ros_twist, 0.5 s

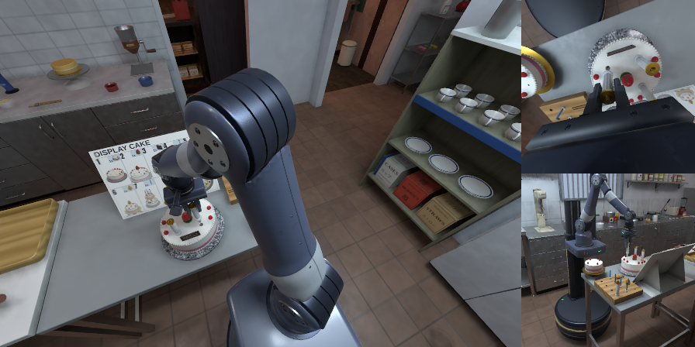R 410 202 198, 0 0 -100, 0 100 0, 22. Base. Camera 13 125 779, 60 -24 -76, -37 -93 0

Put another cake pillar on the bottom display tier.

twist: {linear: {x: -0.001, y: 0.000, z: -0.027}, angular: {x: 0.00, y: 0.00, z: 0.00}}
gripper: {position: 0.000}
cmd_vel: {linear: {x: 0.000, y: 0.000}, angular: {z: 0.000}}
